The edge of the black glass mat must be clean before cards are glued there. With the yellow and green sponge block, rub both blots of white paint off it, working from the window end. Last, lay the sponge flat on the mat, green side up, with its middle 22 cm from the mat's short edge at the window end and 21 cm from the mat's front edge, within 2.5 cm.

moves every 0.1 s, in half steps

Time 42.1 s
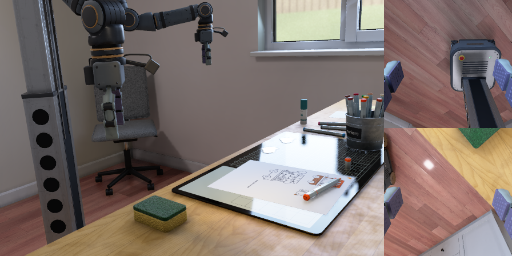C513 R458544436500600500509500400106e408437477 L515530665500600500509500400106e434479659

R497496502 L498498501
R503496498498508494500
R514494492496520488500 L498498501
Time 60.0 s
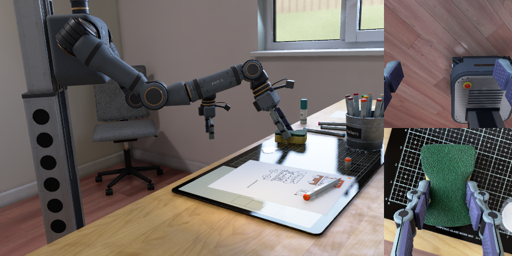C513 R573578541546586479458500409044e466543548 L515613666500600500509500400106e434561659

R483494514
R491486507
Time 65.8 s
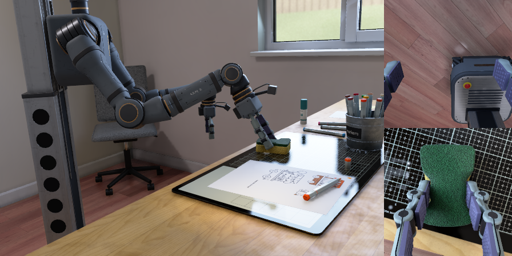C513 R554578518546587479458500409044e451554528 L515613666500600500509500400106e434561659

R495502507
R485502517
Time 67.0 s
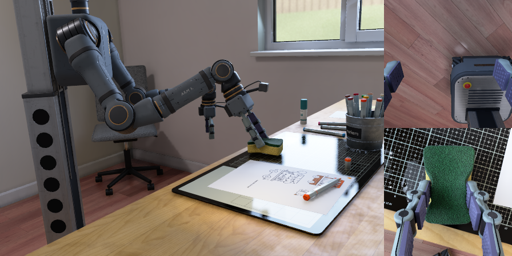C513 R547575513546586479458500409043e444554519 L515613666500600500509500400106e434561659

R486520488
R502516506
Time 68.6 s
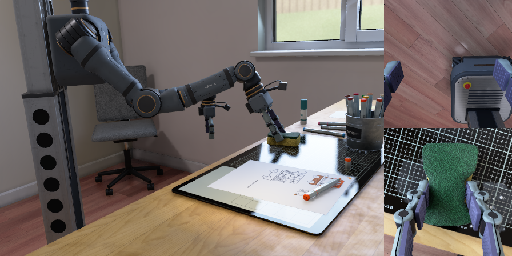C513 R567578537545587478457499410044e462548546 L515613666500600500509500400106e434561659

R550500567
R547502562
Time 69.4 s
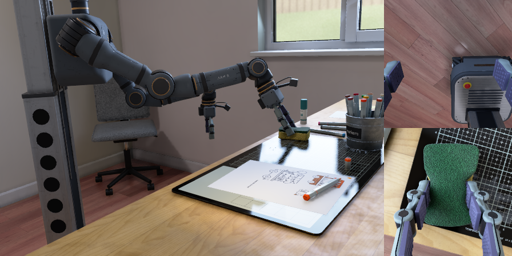C513 R578578550545586478457499410044e471536554 L515613666500600500509500400106e434561659

R469502461
R459502451
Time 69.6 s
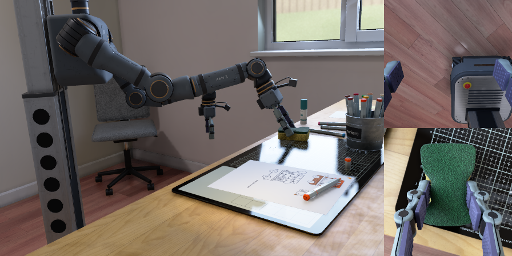C513 R577578548546586479458500409044e470539553 L515613666500600500509500400106e434561659

R453504443
R448504437
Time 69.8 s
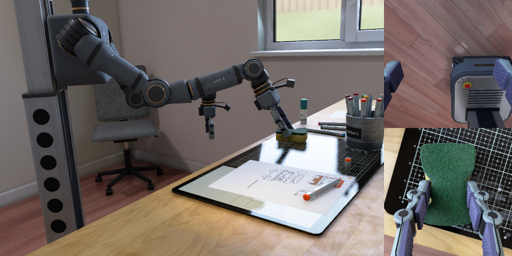C513 R574578544546586479458501409044e467542550 L515613666500600500509500400106e434561659

R444504435
R441504432
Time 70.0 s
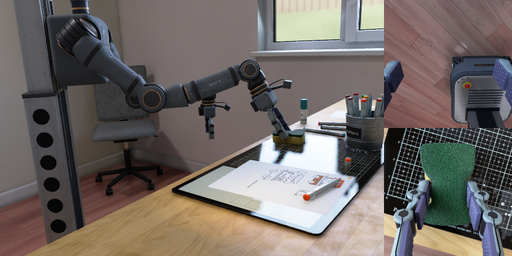C513 R570578539546586479458501409044e464546547 L515613666500600500509500400106e434561659

R441504432
R441504432
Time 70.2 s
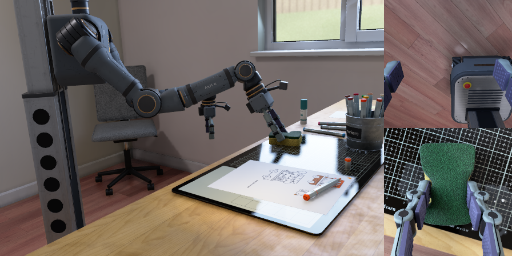C513 R566578534546586479458501409044e460549543 L515613666500600500509500400106e434561659

R441504432
R442504433
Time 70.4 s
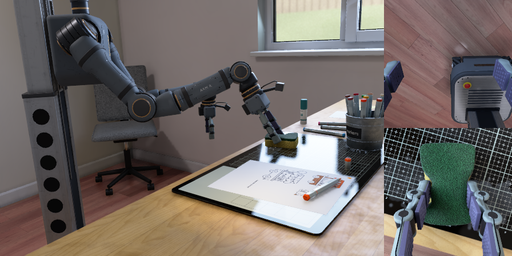C513 R562578529546586479458501409044e457552539 L515613666500600500509500400106e434561659

R445504437
R449504441
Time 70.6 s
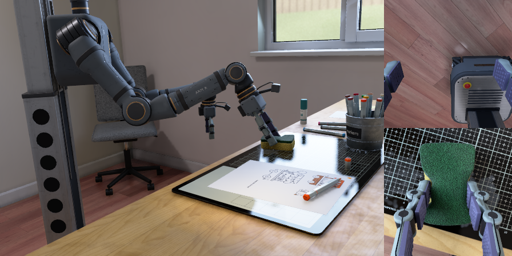C513 R558578525546586479458501409044e453553534 L515613666500600500509500400106e434561659

R452504446
R458504449
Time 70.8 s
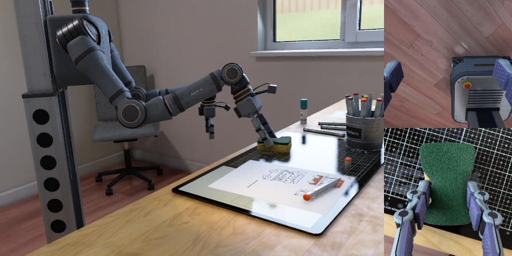C513 R554578521546586479458501409044e450554530 L515613666500600500509500400106e434561659

R463500456
R476484466
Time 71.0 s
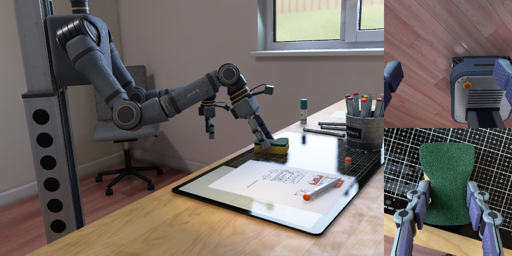C513 R551578517546586479458501409044e448555526 L515613666500600500509500400106e434561659

R493466475
R526458469
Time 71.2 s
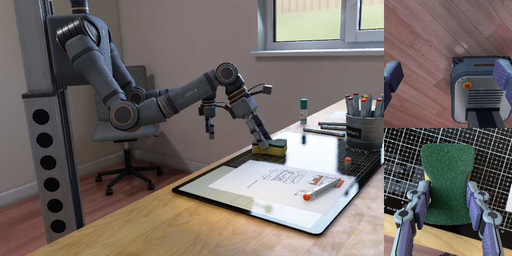C513 R550577515546586479458500409043e447554523 L515613666500600500509500400106e434561659

R562460459
R591472444
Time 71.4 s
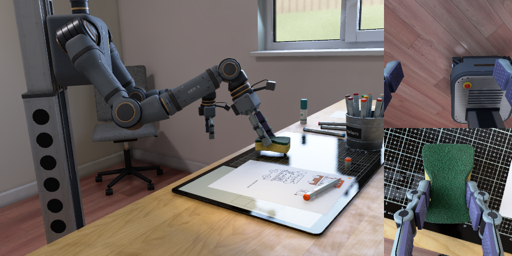C513 R552574513546587479458500409043e451552523 L515613665500600500509500400106e434561659

R606484434
R612492429
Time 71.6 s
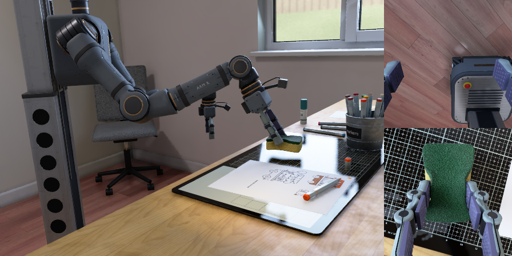C513 R561573508545587479458500409043e458546523 L515613666500600500509500400106e434561659

R612496429
R600504439
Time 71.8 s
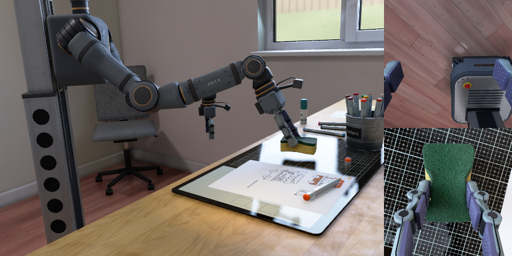C513 R570573502545587479458500409043e465539524 L515613666500600500509500400106e434561659

R581512451
R552522469
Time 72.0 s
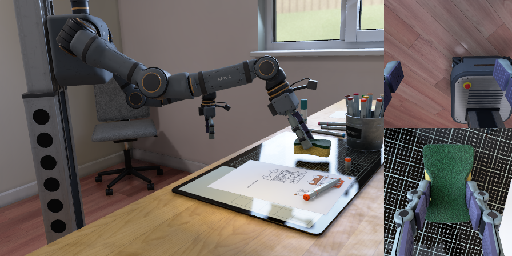C513 R578574497544587479458500409043e472529526 L515613666500600500509500400106e434561659

R527524486
R509518495
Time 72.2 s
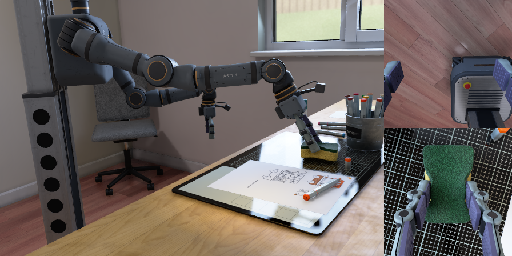C513 R581576495545587479458500409043e476522527 L515613666500600500509500400106e434561659

hold
R498502501
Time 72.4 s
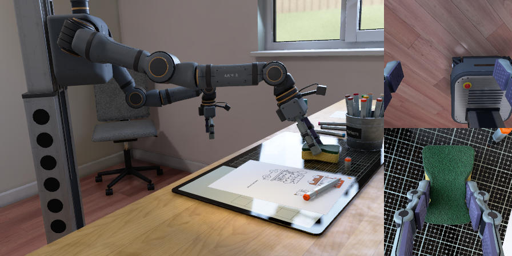C513 R581577495545587479458500409043e477520527 L515613666500600500509500400106e434561659

hold
hold
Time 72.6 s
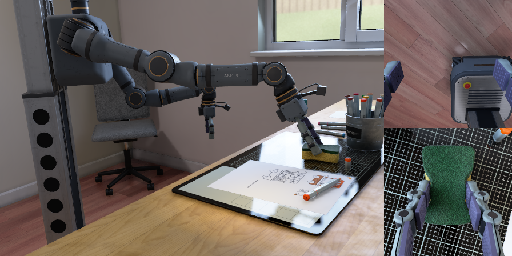C513 R582577495545587479458500409043e477519527 L515613666500600500509500400106e434561659

hold
R491480512
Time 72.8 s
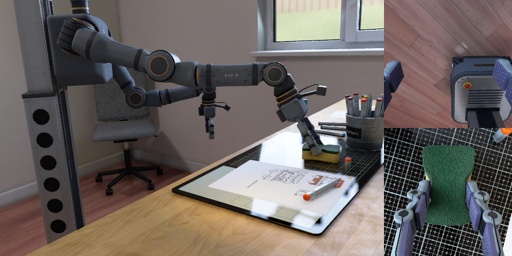C513 R582577495545587479458500409043e477519527 L515613666500600500509500400106e434561659

R484462525
R471460561
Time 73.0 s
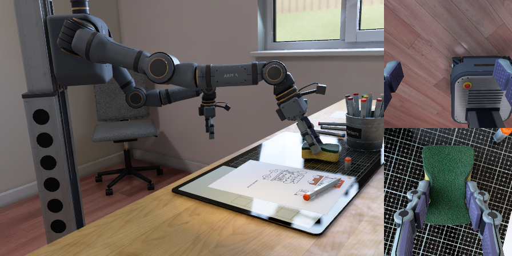C513 R581576496545587479458500409043e476522527 L515613666500600500509500400106e434561659

R456468593
R444484623
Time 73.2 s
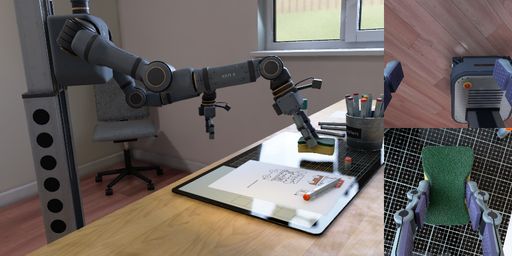C513 R579573501545586479458500409043e473529528 L515613665500600500509500400106e434561659

R438494638
R437498644
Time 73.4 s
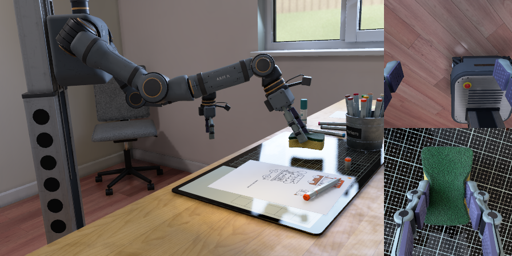C513 R575572511546586479458500409043e469537531 L515613666500600500509500400106e434561659

R436500645
R441502638
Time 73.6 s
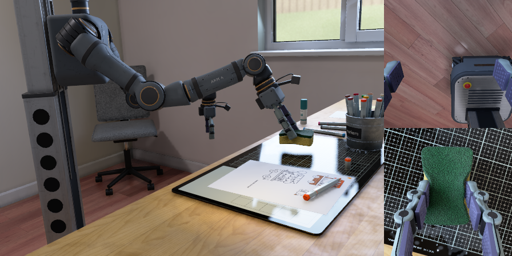C513 R570572522546586479458500409043e465543536 L515613666500600500509500400106e434561659

R445508625
R459518593
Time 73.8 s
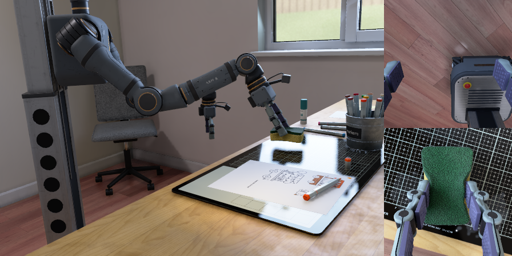C513 R566572532546586479458500409043e462547542 L515613666500600500509500400106e434561659

R473526562
R486530531
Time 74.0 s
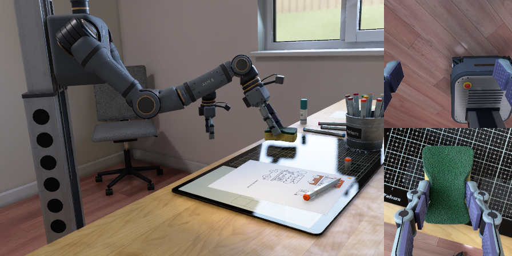C513 R564574538546586479458500409043e460550546 L515613666500600500509500400106e434561659

R491526512
R484522490
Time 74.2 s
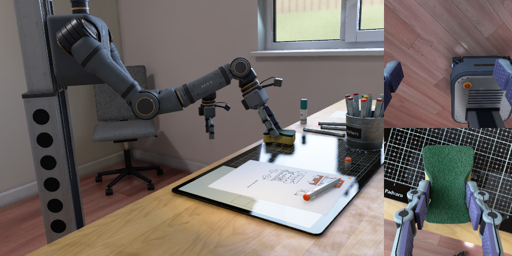C513 R563577539546586479458500409043e459550547 L515613666500600500509500400106e434561659

R472516474
R462512459
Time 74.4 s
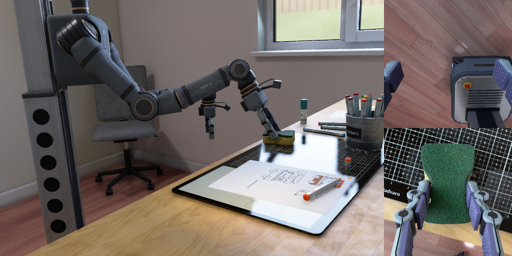C513 R562577539546586479458500409044e458552546 L515613666500600500509500400106e434561659

R455508449
R454506445
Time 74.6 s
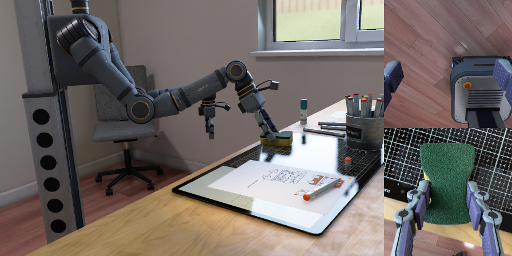C513 R559578535546586479458501409044e455554543 L515613666500600500509500400106e434561659

R453506443
R453504443
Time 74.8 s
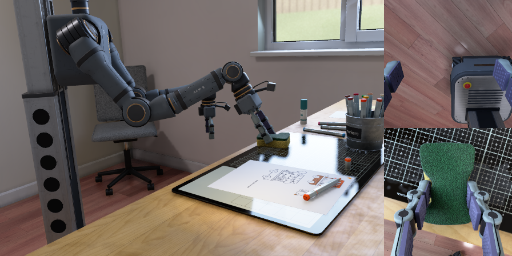C513 R556578531546586479458501409044e452555539 L515613666500600500509500400106e434561659

R451504444
R454504448
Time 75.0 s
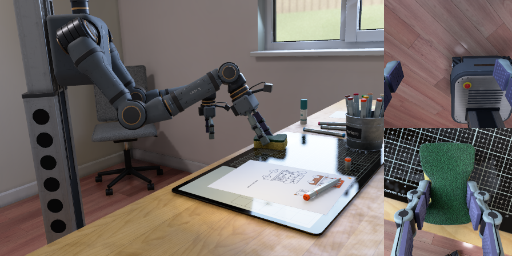C513 R553578527546586479458501409044e450556535 L515613666500600500509500400106e434561659

R459500451
R475482461
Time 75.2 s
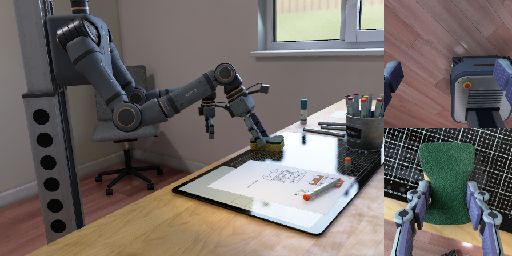C513 R549578524546586479458501409044e447557530 L515613666500600500509500400106e434561659

R495462468
R532456460
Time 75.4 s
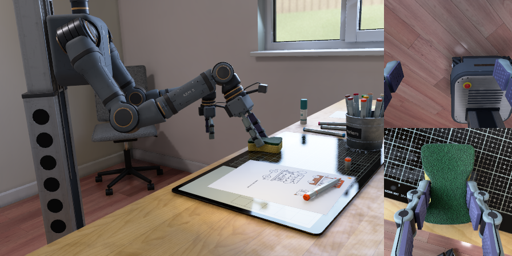C513 R548577521546586479458500409043e446557528 L515613666500600500509500400106e434561659

R568460444
R594474426
